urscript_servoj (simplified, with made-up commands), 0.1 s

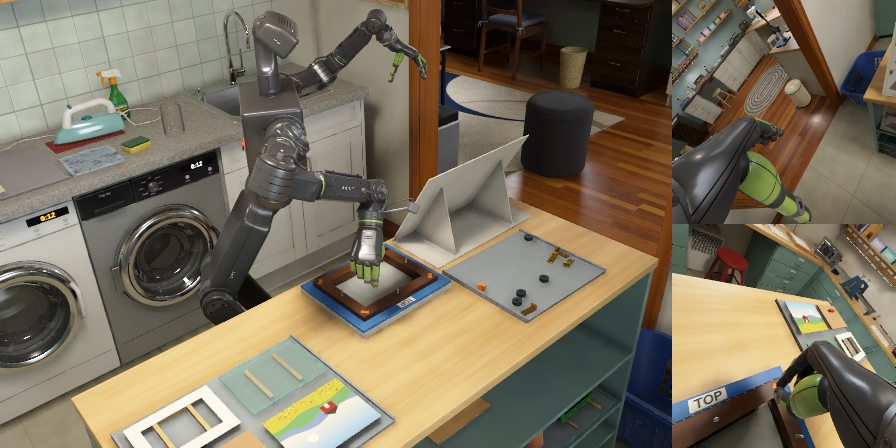R joints 43 108 -67 133 61 -95 144, 208 -520 109, 0 -1 -100, -34 -94 1, 0, tips 15 42 122, 17 52 123, 6 43 71, -10 40 63, -21 39 57. L joints 73 56 -34 101 64 -102 28, 507 338 331, 0 0 -100, -100 0 0, 96, tips 15 12 123, 21 -106 124, 4 -106 125, -13 -107 122, -28 -104 102. Torso joints 467. Base. Camera -37 -1831 1061, 10 86 -50, 99 -15 -6
right: servoj([0.7491, 1.8909, -1.1663, 2.3298, 1.0618, -1.6494, 2.5147])
right: rq_move(255)
right: set_thumb([0.015, 0.042, 0.122])
right: set_index([0.017, 0.052, 0.123])
right: set_middle([0.006, 0.043, 0.071])
right: set_ring([-0.010, 0.040, 0.063])
right: set_little([-0.021, 0.039, 0.057])
left: servoj([1.2797, 0.9720, -0.5888, 1.7624, 1.1256, -1.7803, 0.4960])
left: rq_move(0)
left: set_thumb([0.015, 0.012, 0.123])
left: set_index([0.021, -0.106, 0.124])
left: set_middle([0.004, -0.106, 0.125])
left: set_ring([-0.013, -0.107, 0.122])
left: set_little([-0.028, -0.104, 0.102])
set_torso([0.467])
set_base([0.000, 0.000, 0.0000])

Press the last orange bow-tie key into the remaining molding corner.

right: servoj([0.7764, 1.7108, -1.0309, 2.2092, 1.1205, -1.8414, 2.5113])
right: rq_move(246)
right: set_thumb([0.016, 0.033, 0.125])
right: set_index([0.016, 0.060, 0.126])
right: set_middle([0.006, 0.043, 0.074])
right: set_ring([-0.010, 0.040, 0.065])
right: set_little([-0.021, 0.039, 0.059])
set_base([0.000, 0.000, 0.0001])
